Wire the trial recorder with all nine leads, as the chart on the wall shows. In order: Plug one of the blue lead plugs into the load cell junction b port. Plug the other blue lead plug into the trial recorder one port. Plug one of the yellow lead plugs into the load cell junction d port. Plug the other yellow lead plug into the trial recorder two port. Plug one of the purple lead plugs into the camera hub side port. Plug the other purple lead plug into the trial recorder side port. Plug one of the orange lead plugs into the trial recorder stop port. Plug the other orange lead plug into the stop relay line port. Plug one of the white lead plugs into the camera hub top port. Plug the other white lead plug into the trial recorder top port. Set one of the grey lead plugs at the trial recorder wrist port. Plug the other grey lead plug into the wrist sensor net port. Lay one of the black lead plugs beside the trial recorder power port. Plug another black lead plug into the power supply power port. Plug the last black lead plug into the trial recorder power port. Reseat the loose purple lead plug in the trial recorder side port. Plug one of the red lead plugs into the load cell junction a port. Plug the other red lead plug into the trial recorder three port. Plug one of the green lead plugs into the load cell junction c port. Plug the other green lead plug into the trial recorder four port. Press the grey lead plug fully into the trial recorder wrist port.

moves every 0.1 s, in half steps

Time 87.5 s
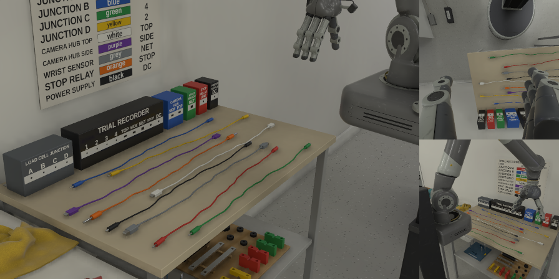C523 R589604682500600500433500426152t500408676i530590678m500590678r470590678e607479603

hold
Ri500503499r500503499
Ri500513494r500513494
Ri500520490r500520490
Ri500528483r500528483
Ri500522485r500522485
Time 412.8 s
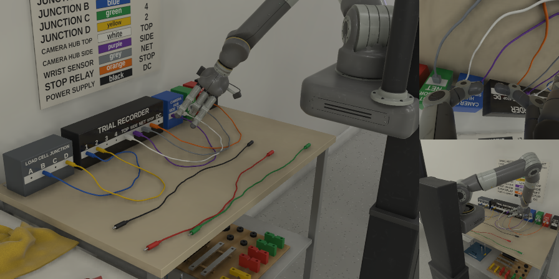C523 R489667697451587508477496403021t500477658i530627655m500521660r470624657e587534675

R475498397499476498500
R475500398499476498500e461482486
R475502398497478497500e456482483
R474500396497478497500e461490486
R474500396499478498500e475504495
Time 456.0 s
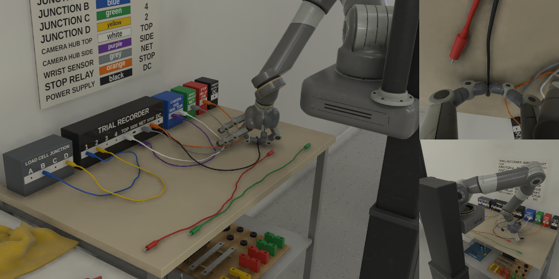C523 R544688683497591542400495504001t500485658i530626656m500509660r470624657e598545679

Rt500501501m500498500
Rt500501499i500498502m500496497r500499501
Rt500503498i500495504m500493496r500495504
R498502501t500504498i500492507m500492495r500493506
R500498500r500492506
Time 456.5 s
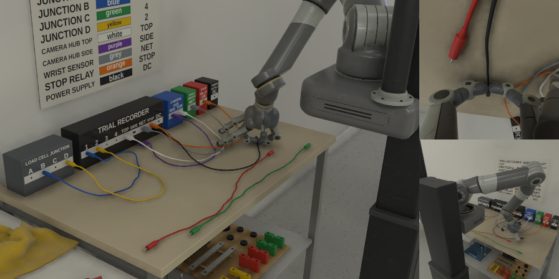C523 R543688684496591542400494503000t500485658i530624657m500509661r470620660e598545679

R500494500i500493506r500492506e502500499
R503490500i500493506r500492506e500496497
R503486500i500492506r500492505e499490496
R500480500i500492506r500492505e498484494
R497476500t500503499i500492506m500494497r500492505e499480493
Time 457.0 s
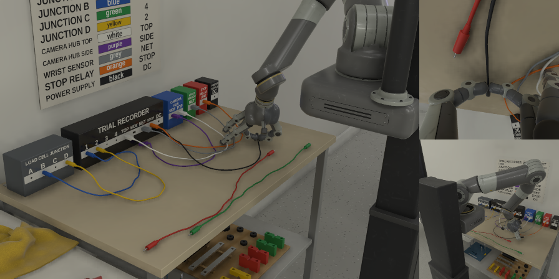C523 R544684684497591542400495503000t500485658i530613666m500509661r470607669e599542679

R499476498t500502499i500492505m500496498e502480493
R500482500i500497502r500498502e503484495
Ri500501499r500502499e500492497
R500498500i500501499r500504498
hold
Rr500503498
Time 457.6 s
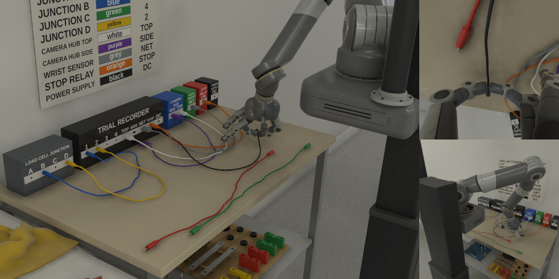C523 R543680683497591542400495503000t500485658i530609669m500509661r470607670e600538677

hold
hold
R500488506500498500500i500501499m500494497r500501499
R497476515500494500500t500504498i500496502m500493496r500496502
R494466539500480503500i500493504m500492496r500492504
R492464565498466504500t500505497i500492505m500491495r500492505
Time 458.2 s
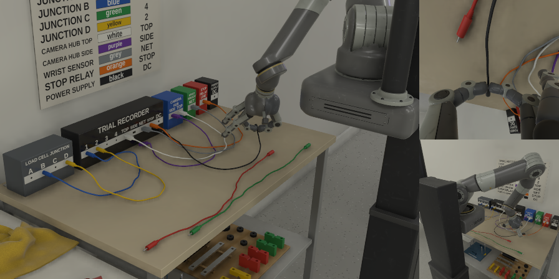C523 R543676688493591542400494496000t500485658i530606671m500509661r470605671e603533675

R490470586497458505500t500506497i500492504m500490494r500493504
R486478594494456505500t500507496i500493503m500489493r500494503
R484486598494458505500i500495502m500487492r500495502
R485490592497460505500t500508495i500497501m500486491
R486494573498470504500t500509494i500498501m500485490r500498501
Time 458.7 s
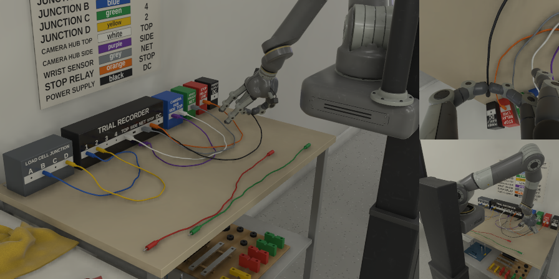C523 R538671712475591532410490458000t500485658i530596675m500509661r470596675e605524671

R491496550497480503500
R493500538498484501500
R491500539498486501500t500507496i500499501m500489493r500499501
R491500542498486501500t500504498m500492496r500498501
R483498560500480503500t500505497m500492495r500499500
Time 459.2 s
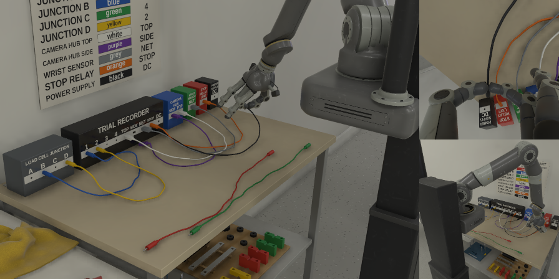C523 R536671724468591525418487444000t500485658i530595676m500509661r470595676e584520668

R481500572498476501500t500504497
R478504582496472501500
R474510589496470501500t500505497
R471514586497474500500t500506497m500490494
R467516578498482501500t500505497m500492495e489584528
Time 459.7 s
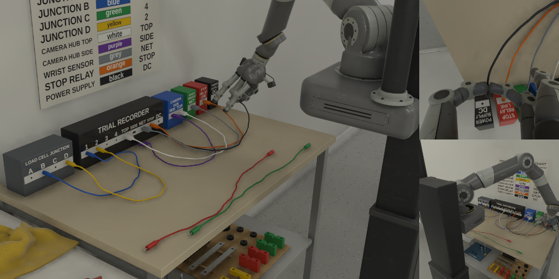C523 R529672746462592513435484426000t500485658i530594677m500509661r470594676e567536671

R467516566501488502500t500506497m500490494
R472514550t500507496m500489493
R473512534m500487492
R479510521m500489493
R488506513t500506497m500490494
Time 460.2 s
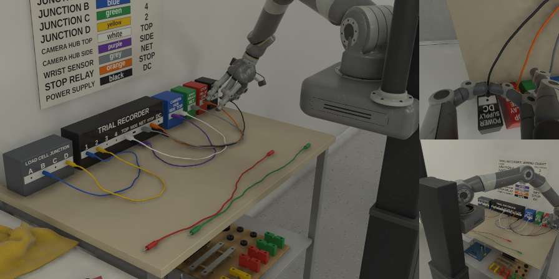C523 R521676758461592510439483422000t500485658i530594677m500508661r470594676e564552675

Rt500504498m500492496
hold
R500500500
hold
hold
hold
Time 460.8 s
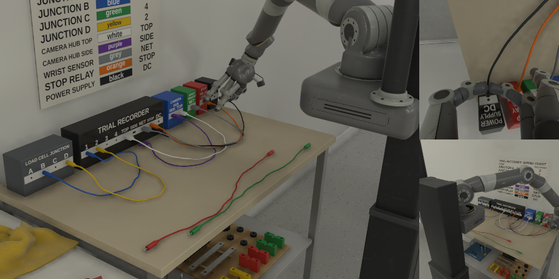C523 R520677759461591511439484422000t500485658i530594677m500508661r470594676e564553675

hold
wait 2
R496498501497498500500
R491498505496498498500
R488498508495498497500
R487496509497498497500
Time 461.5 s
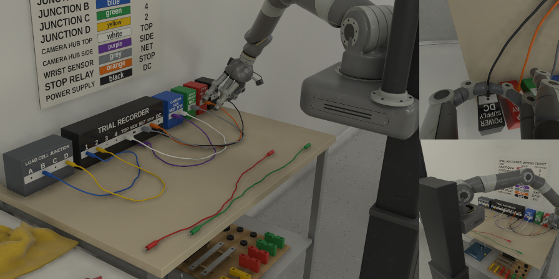C523 R519676760462592508440482422000t500485658i530594677m500508661r470594676e563556675

R490498506499498498500
R494500505
hold
hold
hold
hold
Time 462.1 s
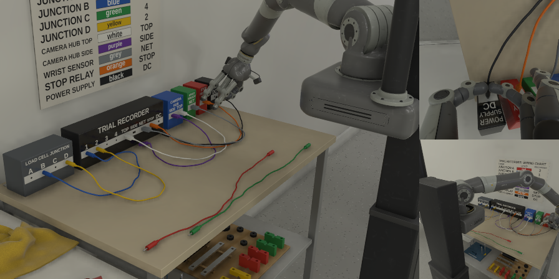C523 R517676761463592507440482422000t500485658i530594677m500508661r470594676e562559675

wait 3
R497498500
R496500501
R495500504
R495500504
Rt500506497m500491494
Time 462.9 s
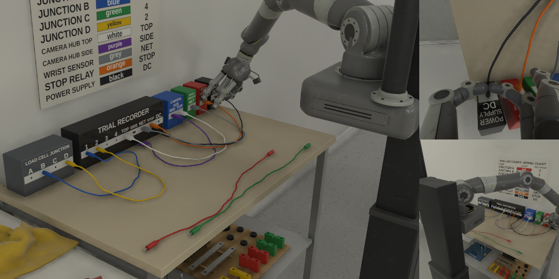C523 R517676762463592507440482422000t500485658i530594677m500508661r470594676e562560675

R496498501t500506496m500490493
Rt500507496m500488493
Rt500508495m500487491
Rt500509495m500486491
Rt500510494m500485490
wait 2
R494498505500490500500t500514491i500502499m500479485r500502500
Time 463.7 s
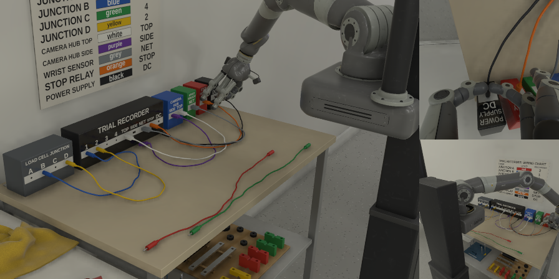C523 R517676762463593507440482422000t500485658i530594677m500508661r470594676e562560675

R491498508500482500500t500516490i500501499m500476482
R488498508500486500500m500475481r500501500
R485496507t500517489r500499500
R482494507501498502500
R479496510
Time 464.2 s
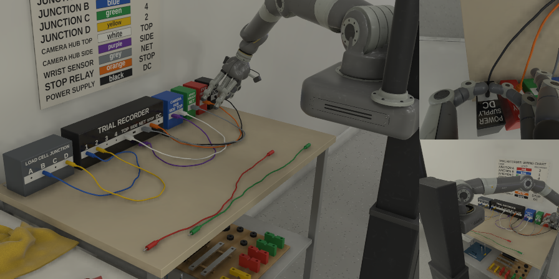C523 R516676763463593504448482417000t500485658i530595676m500508661r470595676e563565676

R478496511
R478496508
hold
hold
R481496509
hold
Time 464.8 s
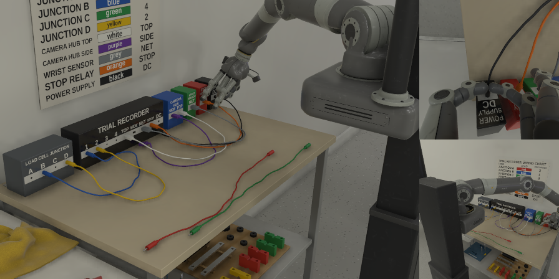C523 R516676763463593503448482417000t500486658i530595676m500509661r470595676e563567676

R482496507
R490496501
R499498496
R500498494
hold
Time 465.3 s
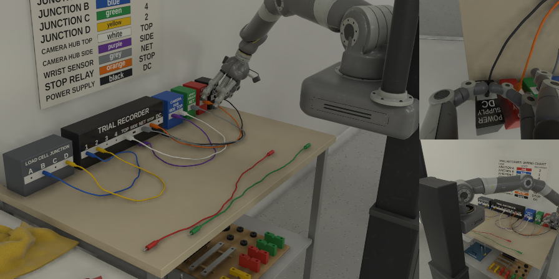C523 R515676763462592504448482417000t500485659i530595676m500508661r470595676e563564676

R500500497
R502500499
hold
hold
hold
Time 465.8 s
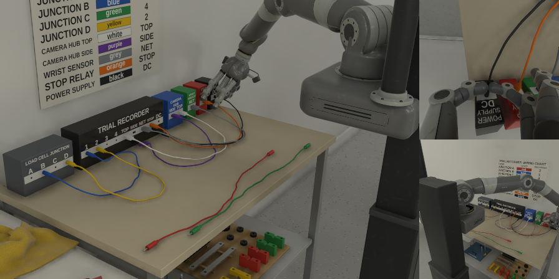C523 R515676763462592504448482417000t500485659i530595676m500508661r470595676e563564676

R500500500t500509495m500486492
R497500500t500499500m500499500
Rt500498500m500501500
Rt500497500m500503500
Rt500496500m500505500
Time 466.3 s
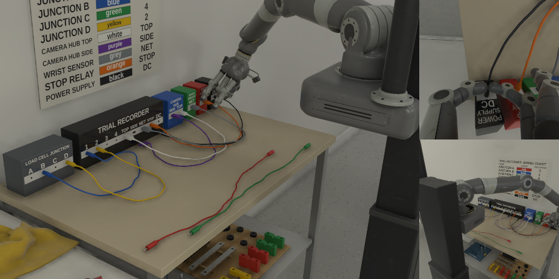C523 R515676763462593504448482417001t500484658i530595676m500509661r470595676e563565676

Rt500493500i500508496m500509500r500508496
Rt500493499i500519490m500507499r500519490
Rt500496499i500520488r500520488
R502498499t500501500i500518488r500518488
R506488498i500512491r500512490
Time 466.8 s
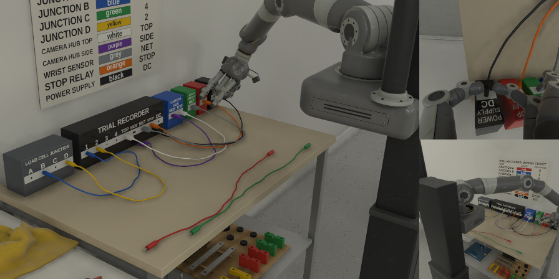C523 R515676763462592504448482417016t500478658i530615664m500517660r470615664e563565676

R512476492t500501500i500508493m500501500r500508493
R508464472i500504496r500505496
R498460449503500500500i500503498e493402482
R480464428506500500500
R465476414
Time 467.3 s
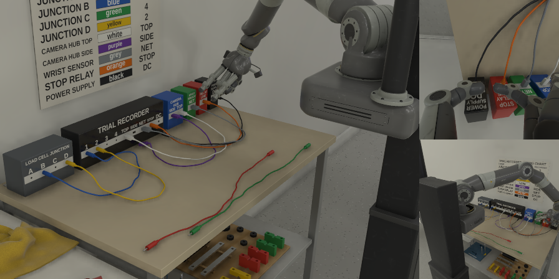C523 R516668755462592506448484416016t500479658i530624657m500518660r470625657e561544672

R454486410503500500500
R451492410504500499500
R450494411504500499500e473446463
R450498411504498499500e480456467
R448500413e481464469
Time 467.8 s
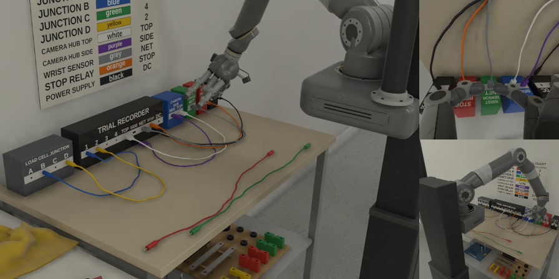C523 R502665728462592511448488416016t500479658i530624657m500518660r470624657e554527661

R447502414503500500500
R447504414506500500500
R447508414
R445510415503500500500
R445514415504500499500
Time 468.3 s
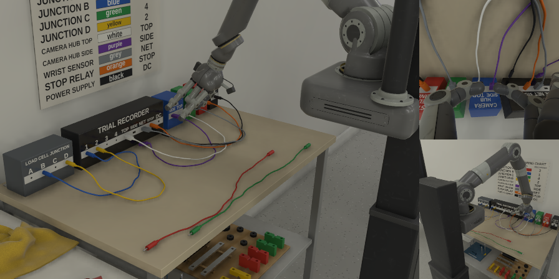C523 R487667704461591514448491415016t500479658i530624657m500518660r470624657e549521654

R448516418506500500500
R452520426
R467522449501500502500
R479522470
R490514488
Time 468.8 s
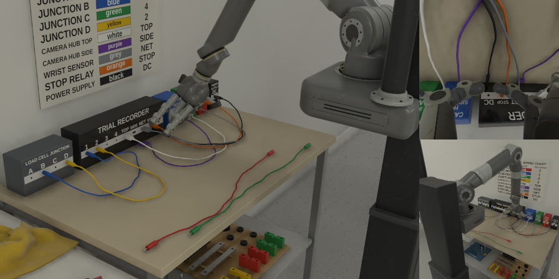C523 R477672688461591517447494415016t500479658i530624657m500518660r470624657e550524657

hold
hold
R500498500500500500500
hold
hold
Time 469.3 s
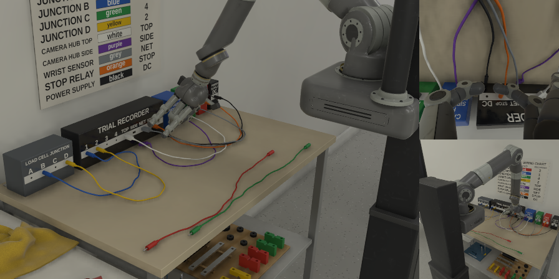C523 R476673687461591517448494415016t500479658i530624657m500518660r470624657e550525658

hold
R500512500
R498524501e503524516
R497540503e502540524
R495550504e505552530
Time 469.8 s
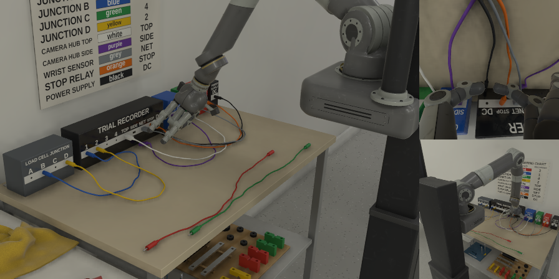C523 R476678687461591517448494415016t500479658i530624657m500518660r470624657e550530661

R497550503e508550528
R498542501
R500528500
R500516500
hold
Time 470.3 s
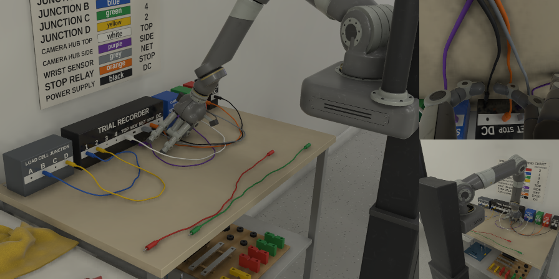C523 R475688688461591517448494415015t500480657i530624657m500518660r470624657e551540666

hold
R500504500m500501500
Rt500503501m500496500
Rt500504501m500495500
Rt500504501m500495500
Rt500504501m500495500
Rm500495500
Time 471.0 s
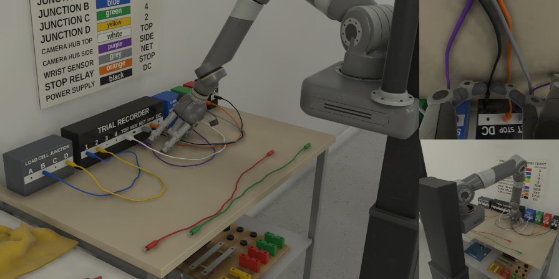C523 R475688688461590517448494415007t500483657i530625657m500514660r470624657e551540666

Rt500503501m500495500
Rt500503501m500495500
Rt500504500m500495500
Rt500504500m500495500
R500504497500500500500t500504500m500494499
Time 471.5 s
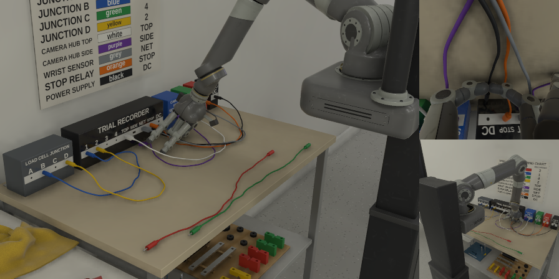C523 R475688688461590517448494415000t500488658i530625657m500508661r470624657e551540666

Rt500504500
Rt500502499m500495497
Rt500505497i500495505m500490494r500497502
Rt500508494i500493506m500485490r500493506
Rt500509494i500493506m500483489r500493506
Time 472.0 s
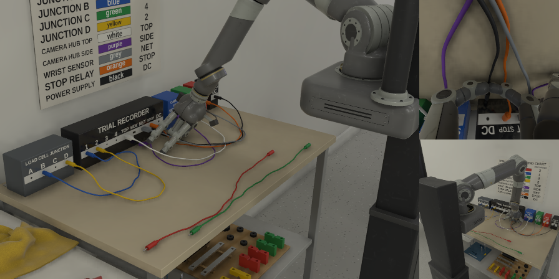C523 R475687688461590518447494415000t500489658i530623658m500507661r470622659e552540666

Ri500492506r500492506
R503504500502500499500r500492506
R506498498i500492506r500492506
R512492495r500492505
R522492492i500492506r500493505
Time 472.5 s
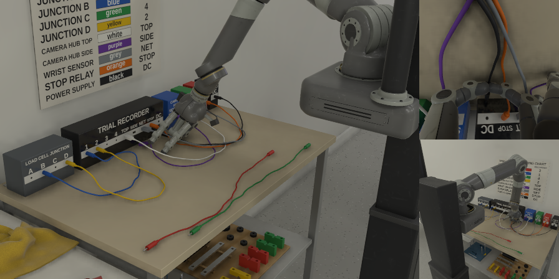C523 R476687687461591517447493415000t500489658i530618663m500507661r470610669e553539666

R529494485i500492506
R535496483i500492505r500496502
R537498481i500492505r500501499
R535502480i500492505
R534504481i500492505r500498501
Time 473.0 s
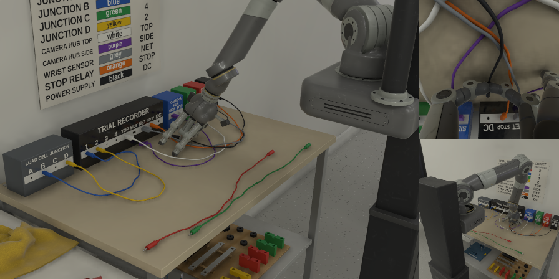C523 R485685683461590518447494415000t500489658i530610668m500507661r470606671e564538671

R527510485i500492505
R519514489i500494503m500484489r500496502
Rt500504496i500498501m500491493r500504497
Rt500495499i500508495m500504497r500514491
Rt500489501i500509494m500513499r500516489
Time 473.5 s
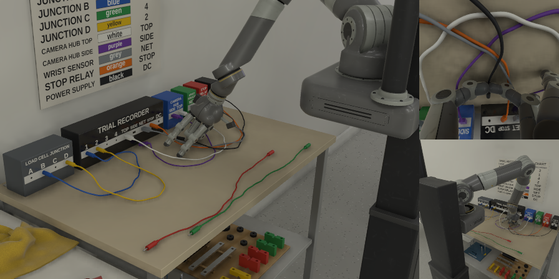C523 R489686681461590517446492416000t500488657i530612667m500507660r470608670e568540673

Rt500489501i500510493m500514500r500514489
Ri500511491r500510492
Ri500507494m500504500r500507494
Ri500504496
Ri500501499
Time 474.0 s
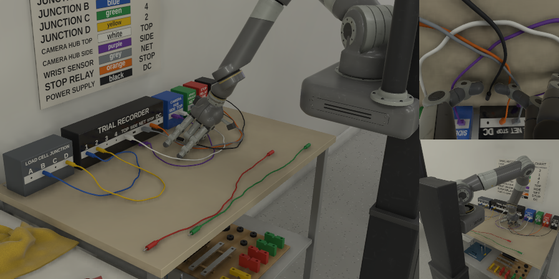C523 R489687680461591517447494415019t500478658i530625657m500520660r470624658e568540673

Rr500503497
hold
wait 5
Rr500504496
hold
hold
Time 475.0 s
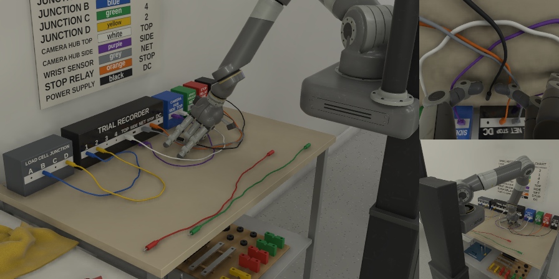C523 R489687680461591518448494415020t500477658i530624658m500520660r470622660e567540673

R494496502500502500500r500503497
R485494505500504500500
R478496508500508500500
R474500509500508500500
R474502509500508500500r500503497
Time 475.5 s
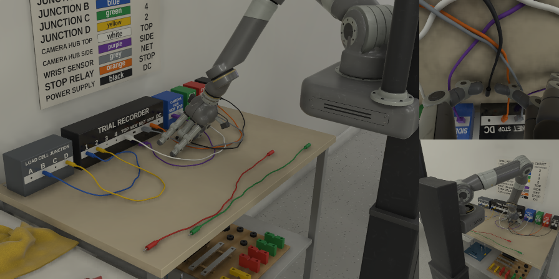C523 R485686682462590519444494418020t500477658i530624658m500520660r470621660e563540672

R478504508502506499500
R488508505502504499500
R494510502r500503497
Ri500499501
R500506500r500503497
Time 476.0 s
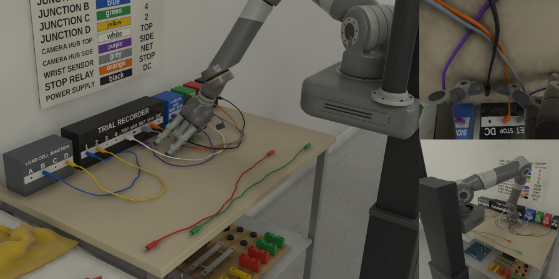C523 R482687683463591521441495420020t500477658i530624657m500520660r470619662e560541670

Rr500503497
Rr500506495
Rt500500501i500498501
Rr500508493
Ri500498501r500503497
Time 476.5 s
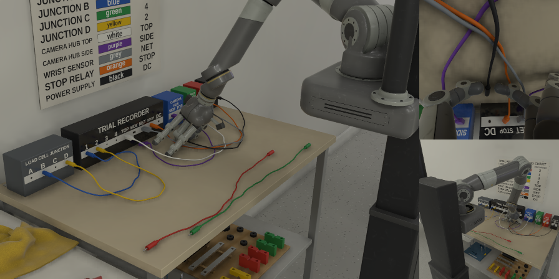C523 R482687683463591521441494419020t500477658i530623658m500520660r470625657e560541670

Ri500496503
hold
Ri500503496
Rt500504500i500503496m500496500
Rt500505500i500503497m500495500
hold
